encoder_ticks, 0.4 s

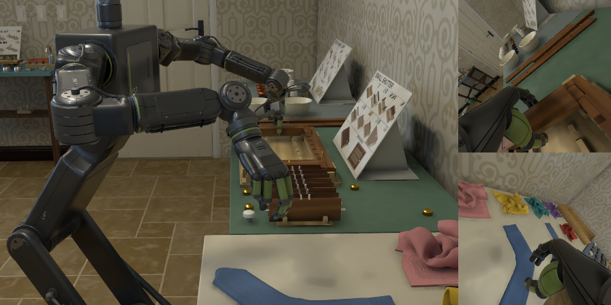R joints 75 64 -75 100 -133 83 -103, 537 -398 156, 0 0 -100, 77 -64 0, 32, tips 15 24 124, 24 70 125, 6 70 125, -10 40 67, -21 39 59. L joints 47 79 -66 91 50 -90 121, 365 598 44, -1 -1 -100, 26 -97 1, 60, tips 15 -9 125, 24 -84 125, 7 -84 126, -10 -41 57, -22 -40 52. Torso joints 435. Base. Camera 737 -1396 588, -26 92 -30, 96 27 -2
2896,2771,1191,3180,539,2987,873,32,15,24,124,24,70,125,6,70,125,-10,40,67,-21,39,59,2585,2951,1295,3078,2616,1024,3422,60,15,-9,125,24,-84,125,7,-84,126,-10,-41,57,-22,-40,52,435,0,0,2048

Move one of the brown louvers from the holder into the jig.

2896,2771,1191,3181,539,2987,873,32,15,24,124,24,70,125,6,70,125,-10,40,67,-21,39,59,2591,2959,1302,3088,2620,1012,3417,58,15,-10,125,24,-83,125,7,-84,126,-10,-41,64,-21,-39,57,435,0,0,2048
